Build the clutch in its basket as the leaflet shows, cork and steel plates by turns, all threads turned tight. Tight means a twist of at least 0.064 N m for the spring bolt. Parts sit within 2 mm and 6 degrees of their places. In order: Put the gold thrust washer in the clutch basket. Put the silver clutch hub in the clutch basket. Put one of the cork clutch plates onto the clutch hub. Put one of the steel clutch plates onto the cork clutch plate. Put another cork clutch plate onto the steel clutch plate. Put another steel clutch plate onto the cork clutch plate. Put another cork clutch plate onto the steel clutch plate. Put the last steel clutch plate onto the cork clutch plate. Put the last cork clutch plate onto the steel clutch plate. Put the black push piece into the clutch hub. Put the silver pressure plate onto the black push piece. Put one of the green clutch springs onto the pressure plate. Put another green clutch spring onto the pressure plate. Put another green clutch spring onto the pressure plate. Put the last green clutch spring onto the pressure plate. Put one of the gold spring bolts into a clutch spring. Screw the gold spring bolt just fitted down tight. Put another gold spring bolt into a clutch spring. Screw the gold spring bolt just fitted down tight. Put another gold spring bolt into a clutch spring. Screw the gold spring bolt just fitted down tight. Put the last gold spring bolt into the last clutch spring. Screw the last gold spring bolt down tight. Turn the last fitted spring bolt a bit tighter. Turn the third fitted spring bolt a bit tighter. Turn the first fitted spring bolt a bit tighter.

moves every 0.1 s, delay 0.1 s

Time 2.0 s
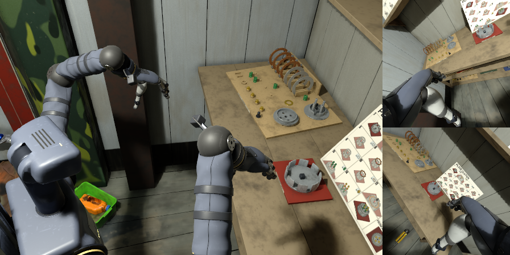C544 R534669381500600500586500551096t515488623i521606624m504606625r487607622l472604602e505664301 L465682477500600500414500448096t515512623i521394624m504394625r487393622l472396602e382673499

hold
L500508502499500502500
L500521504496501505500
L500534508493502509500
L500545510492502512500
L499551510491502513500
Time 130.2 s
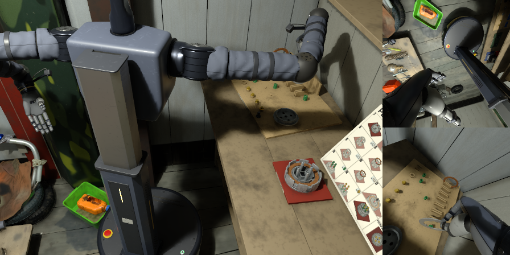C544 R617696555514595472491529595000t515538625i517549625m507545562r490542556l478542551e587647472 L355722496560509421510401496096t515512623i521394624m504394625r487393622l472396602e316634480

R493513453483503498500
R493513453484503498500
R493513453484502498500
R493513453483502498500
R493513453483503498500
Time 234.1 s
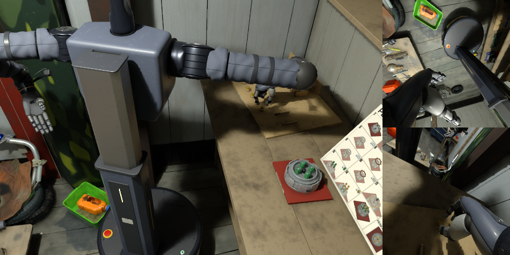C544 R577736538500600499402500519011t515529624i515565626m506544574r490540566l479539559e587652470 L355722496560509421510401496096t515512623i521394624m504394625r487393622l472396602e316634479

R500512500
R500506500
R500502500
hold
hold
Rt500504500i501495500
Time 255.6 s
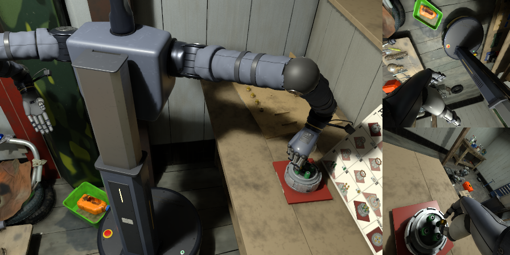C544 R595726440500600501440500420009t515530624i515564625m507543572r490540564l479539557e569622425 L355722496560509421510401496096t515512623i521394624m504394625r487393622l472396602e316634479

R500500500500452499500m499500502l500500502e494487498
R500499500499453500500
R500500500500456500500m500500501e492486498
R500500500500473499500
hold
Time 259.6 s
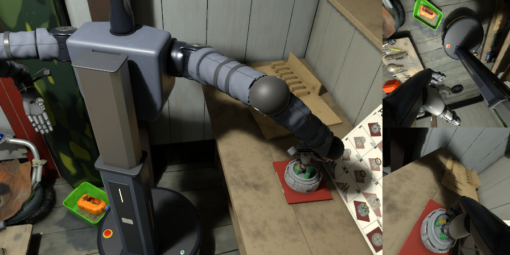C544 R595725441500600499481501598004t515534624i517560626m507545563r490543556l478542551e548623406 L355722496560509421510401496096t515512623i521394624m504394625r487393622l472396602e316634479

R500501500500453500500t500497500
R500500500500452500500t500499500e528508520
R500500500499452501500
R499500500499452500500i500500499
R499500501500452500500e519501519
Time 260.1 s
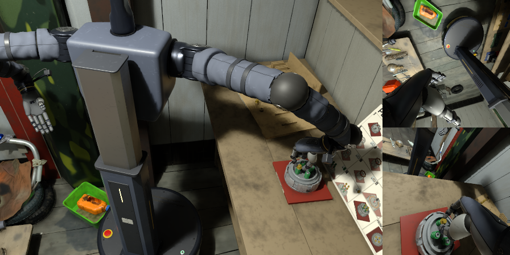C544 R595726440501600500415501553007t515531624i517562626m507545563r490543556l478542551e560626414 L355722496560509421510401496096t515512623i521394624m504394625r487393622l472396602e316634479

R500500501499452501500
R500500500499453500500t500499500i499502500m500499505r500500503l500499504
R500501500500453500500m500498507r500499504l500499503e508496511
R500500500500452500500t500499501m500499507r500498507l501498505
R500500500499452500500m500500503l500500503e503493506
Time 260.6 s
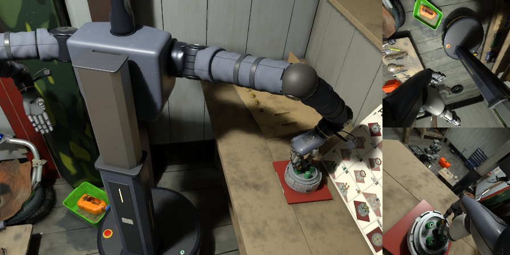C544 R595726440500600501411501455008t515530624i516564625m507543569r490541561l478540554e568624424 L355722496560509421510401496096t515512623i521394624m504394625r487393622l472396602e316634479

R499500500499453500500i499500500m500500502r500501503l500500503
R500500500500453500500m499500502r500500502l500500502
R500500500500453499500r500500502e495489499
R500499500500453499500m500500502l501500501
R501499500500452500500m500500502r500499501l501500501e492486497
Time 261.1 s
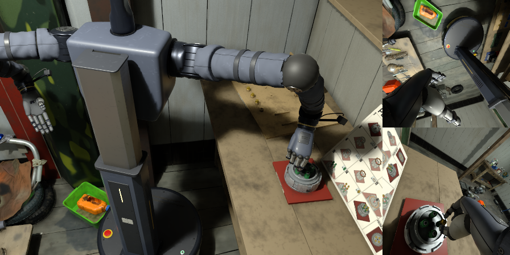C544 R595726440500600501482501402008t515530625i515564625m506543572r490541565l478540558e567618425 L355722496560509421510401496096t515512623i521394624m504394625r487393622l472396602e316634479

R500500500499456500500m500501502
R500500500500473499500l500499501
hold
hold
hold
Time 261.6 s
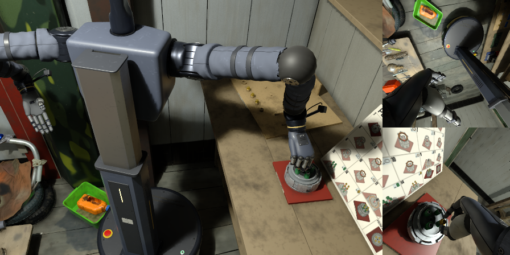C544 R595726441500600501525501403009t515530625i515564625m506544574r490540566l478539559e565613424 L355722496560509421510401496096t515512623i521394624m504394625r487393622l472396602e316634479

hold
R500500500500500500500t500505500i500497501
Rt500506500i500496501
R500500500499499500500t500506500i501495500
Rt500501499i501492499
R500501499t500500499
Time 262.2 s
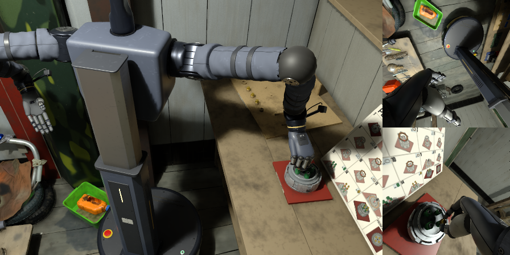C544 R595726441500600500525500403003t515534625i515560626m506544574r490540566l478539559e565613424 L355722496560509421510401496096t515512623i521394624m504394625r487393622l472396602e316634479

R500501499500503500500t500507498i500496499
R500501500501520500500t501512497i501494498m500500498r500500498l501500499e503508499
R500501500501539500500m500500497r500500497l501500497
R500501500500547500500t502512497i501494498m500500497r500500497
R500501500500548500500t502513497i501492497m500500497r500500497l500500497e507516501
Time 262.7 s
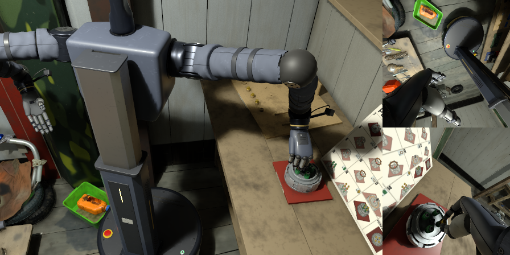C544 R595726440501600501486501401001t514534625i516557626m506544572r490540564l479539557e567618425 L355722496560509421510401496096t515512623i521394624m504394625r487393622l472396602e316634479

R500501500500549501500t503513496i502491496m500500497r500500497
R500501499500549501500t503514496i502489496m500500497r500500497l500501498
R500501499500548500500e501511497
R500500499500548500500t503513496m500500497r500501497l501501498
R500500499501549500500
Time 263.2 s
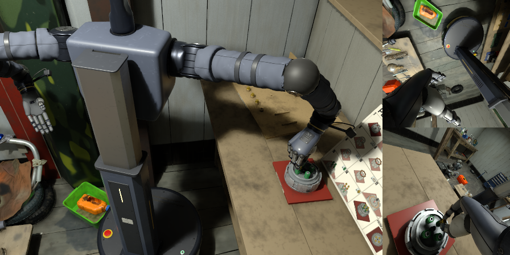C544 R595726441501600500417500444000t514535625i516557625m506544568r490540560l479540554e569623425 L355722496560509421510401497096t515512623i521394624m504394625r487393622l472396602e316634479

R500501499501549500500m500500497l500501498e492507488
R500500499500549500500
R500500500500549500500m500500497r499501499
R500501499500548500500e482502480
R500500499500548499500
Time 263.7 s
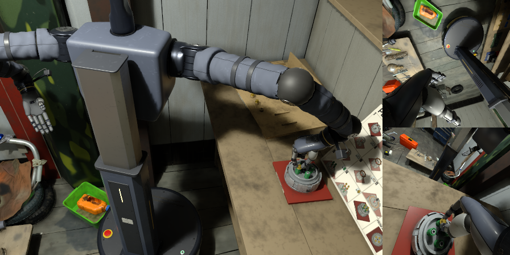C544 R595726441500600499410500543000t514536625i516558625m506544564r490541557l479541552e562626416 L355722496560509421510401496096t515512623i521394624m504394625r487393622l472396602e316634479

R500500499500549499500t503513496m500501499r500501499l500501499
R500501499500549500500e471495478
R500500499501548500500
R500500499501545499500
R500500499500528499500
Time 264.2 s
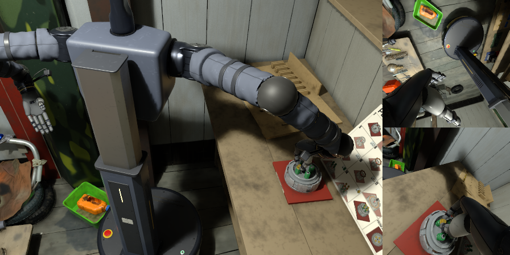C544 R595726441499600500480500598001t515536625i516558626m506545562r490542556l478542551e547623405 L355722496560509421510401496096t515512623i521394624m504394625r487393622l472396602e316634479

R500500499
hold
hold
Rt502509497i501491497r500501500
R500500500500495500500t500503499i500497499
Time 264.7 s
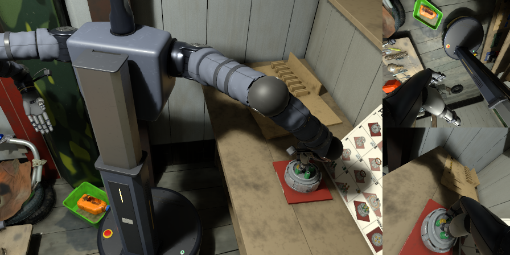C544 R595726441500600500496500600001t515536625i516558626m506545562r490542556l478542551e546622405 L355722496560509421510401496096t515512623i521394624m504394625r487393622l472396602e316634479

R500501500500478500500t500499500i500501500r500499500
R500501500499461500500t500498500i500502500r500499500e524510513
R500501500499453500500t500497500i500503500
R501500500500452500500t500496500i500503500
R500500500500452501500t500495500i500504500m500499505r500500503l500498504
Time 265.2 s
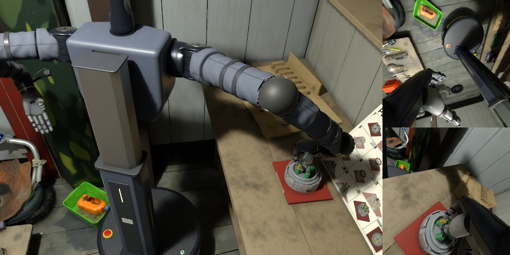C544 R595726441501600500440501580005t515533625i516562626m506545562r490542556l478542551e557625412 L355722496560509421510401496096t515512623i521394624m504394625r487393622l472396602e316634479

R499500500499452501500t500497500m500499504r500499504l500499503e523503521
R499500501499452500500i499501500m500499507r500499507l501498505
R500500501500452500500l500500503
R500500500500453500500m500501504r500500504l500500503e512497515
R500500500499453500500m500500502l500500502
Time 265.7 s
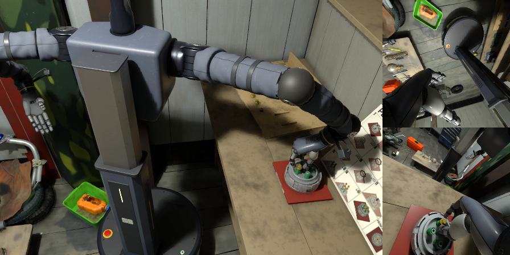C544 R595726441501600500400501509010t515529625i515565626m507544570r490540563l478540556e566626421 L355722496560509421510401496096t515512623i521394624m504394625r487393622l472396602e316634479

R500500500499452500500i500499500m500500502r500500502e505495508
R500500500500452500500m500500502
R500500500500453500500m500500502l500500501
R500500500499453499500e498491501
R500500500499453499500m499500501
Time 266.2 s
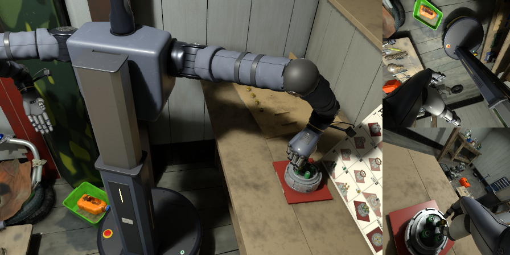C544 R595726440500600501440500420010t515529625i515564626m507544573r490540566l478540559e568621425 L355722496560509421510401496096t515512623i521394624m504394625r487393622l472396602e316634479

R500500500500453500500l501499501
R500499499500452500500m500500501e492484498
R500499500500456499500
R500500500500473499500
hold
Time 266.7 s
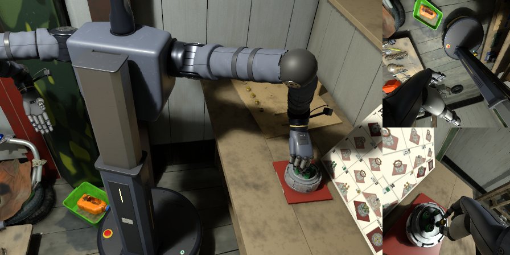C544 R594726440500600501522501402009t515529625i515564626m506544574r490540566l479539560e565613424 L355722496560509421510401496096t515512623i521394624m504394625r487393622l472396602e316634479

R501500500
hold
hold
hold
Rt500506500i501493500
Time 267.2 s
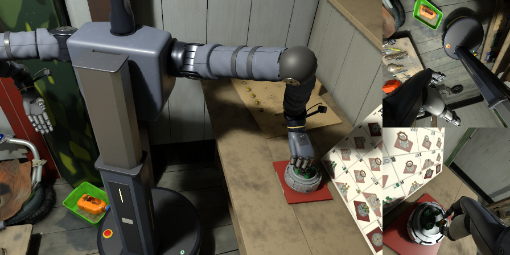C544 R595726441500600501525501403009t515529625i515564626m506544574r490540566l479539560e565613424 L355722496560509421510401496096t515512623i521394624m504394625r487393622l472396602e316634479

R500501500500501500500
Rt500506500i501492500
R500500500500501500500t500502499i500496499
R500500500500501500500t501507498i501493497m500500499r500500499l500500499
R500501500500505500500t501509497i501491496m500500497r500500497l500500498
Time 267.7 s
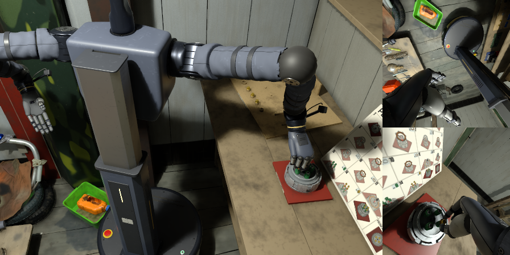C544 R595726440500600501523500403003t515533625i516558626m506544574r490540566l479539560e565614424 L355722496560509421510401496096t515512623i521394624m504394625r487393622l472396602e316634479

R500501500500521500500t501510497l500500497e504510500
R500500500500539500500t501511497i501491498m500500497r500500497
R500500500500547501500t502512496i502491497m500500497r500500497l501501497
R500501500500548501500t502513496i502489496m500500497r500500497e506515500
R500501500500547500500
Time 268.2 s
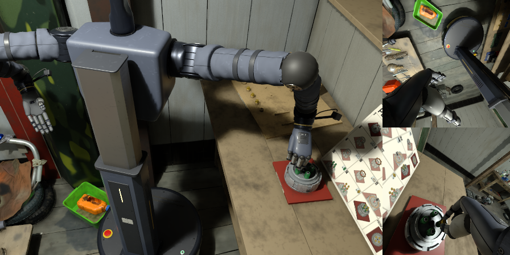C544 R594726440500600500464500407001t514534624i516556626m507544570r490540561l479540555e568620425 L355722496560509421510401496096t515512623i521394624m504394625r487393622l472396602e316634479

R500500500500547500500m500500497r500500497l500500498
R500500500501548500500e500510496
R501501500501548500500
R501500500500547500500t504513496m500500497r500501498l500501498
R500500500500547500500e493506489
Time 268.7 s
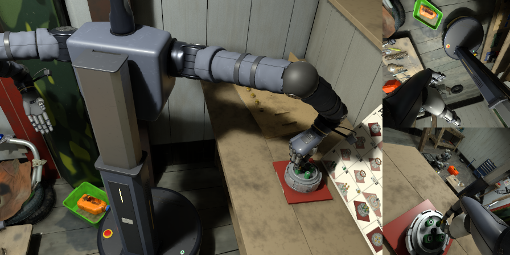C544 R594726441500600500404500473001t513535624i516557625m507544566r490540558l479540553e568625423 L355722496560509421510401496096t515512623i521394624m504394625r487393622l472396602e316634479

R500501499501548500500
R501500499501548499500m500501498r499501499l500501499
R501500499500547499500e481501480
R500500499500547500500
R500500499500548500500r500502499
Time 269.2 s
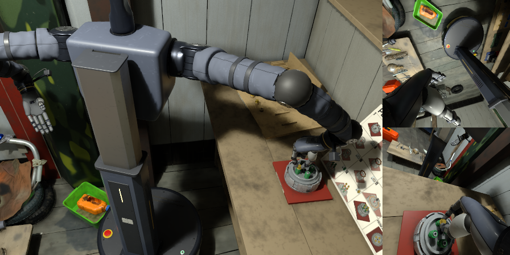C544 R595726441500600499420500560001t514535624i516557625m507545563r490542556l478542551e560626414 L355722496560509421510401496096t515512623i521394624m504394625r487393622l472396602e316634479

R500501499500548499500e471495477
R500500499500547499500
R500500499500544499500
R500500499500527499500
R500500499500509499500
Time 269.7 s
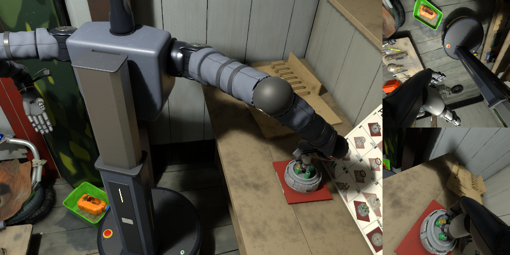C544 R595726441499600500488500599001t515535624i516557625m507545563r490543556l478542551e548623406 L355722496560509421510401496096t515512623i521394624m504394625r487393622l472396602e316634479

R500500499
hold
Rt502509497i501491497
Rt501503499i500497499
R500500499500495500500t500499500i500501500
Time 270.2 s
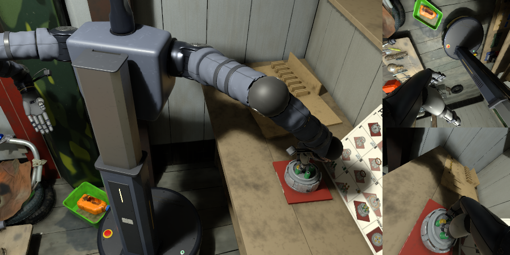C544 R595726441500600500496500600001t515535624i516558626m507545563r490543556l478542551e546622405 L355722496560509421510401496096t515512623i521394624m504394625r487393622l472396602e316634479

R500500499500478500500t500498500i500502500
R500501500499461500500t500496500i500502500e523510513
R500501501499453500500t500495500i500503499
R500500500500452501500t500497500i499504499m500499505r500498504l500498504
R499500500500452501500m500499504l500499503
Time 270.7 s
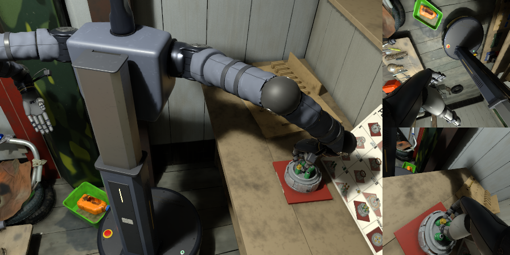C544 R595726440501600500433500574009t515530624i516563625m507545564r490543557l478541552e557626412 L355722496560509421510401496096t515512623i521394624m504394625r487393622l472396602e316634479

R499500501499452500500i499501500m500499507r500498506l501498506e523504520
R500500500499452500500
R500500500500452500500i500499500m499501504r500500504l500500503
R499501501500452500500m499500502r500500502l500500502
R500501501499453500500m500500502r500500502l500500502e509496512
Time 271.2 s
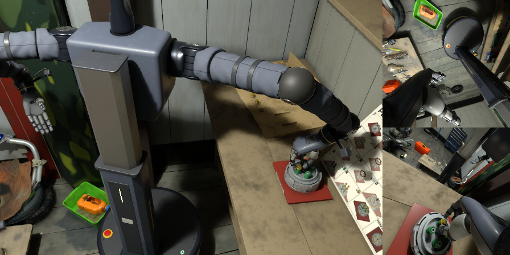C544 R595726440501600501400501490009t515530624i515564625m506544571r490541564l478540558e567625422 L355722496560509421510401496096t515512623i521394624m504394625r487393622l472396602e316634479

R500500500499453500500m500500502r500500502
R500500500500452500500m500500502
R500500500500452500500m500500502r500499501e500492503
R500499500499453500500
R500499500499453499500
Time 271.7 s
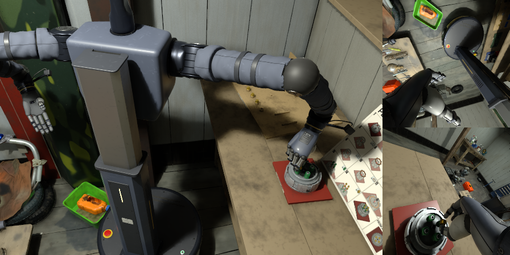C544 R595726440500600501448500415009t515530624i515564625m506543574r490540566l478539559e568621425 L355722496560509421510401496096t515512623i521394624m504394625r487393622l472396602e316634479

R500500500500453499500e494487499
R500500500500453500500
R500500499500456500500e491486496
R500500500500473500500
R500500501500491499500
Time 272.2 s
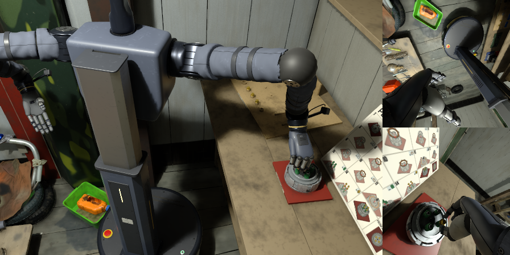C544 R594726440499600501522501402009t515530624i515564625m506544574r490540566l478539559e565615424 L355722496560509421510401496096t515512623i521394624m504394625r487393622l472396602e316634479

R501500500
hold
hold
hold
R500500500500503500500t500504500i500496500
R500500500500505500500
